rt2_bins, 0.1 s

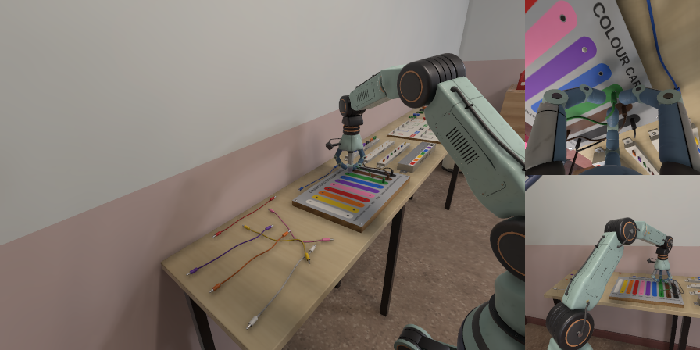R 498 -310 40, -1 0 -100, 49 -87 -1, 21, tips 0 -19 133, 16 9 133, -16 10 133. Base. Camera 53 584 495, 66 -62 -42, -72 -69 -9

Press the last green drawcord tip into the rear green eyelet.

0 128 128 128 128 128 128 221 128 130 128 126 126 128 130 127 128 128 128 128
